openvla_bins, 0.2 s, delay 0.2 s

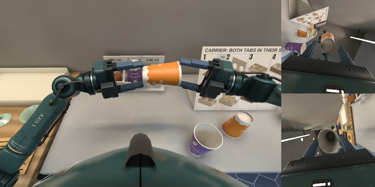R 123 -62 401, -95 -23 19, -2 67 74, 70. L -4 -55 401, 98 -18 12, -2 -66 -75, 71. Base. Head 0 49. Camera 553, 0 -66 -75

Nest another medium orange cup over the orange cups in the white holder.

128 128 128 128 128 128 160 129 128 128 128 128 127 146 128 128 128 128 128
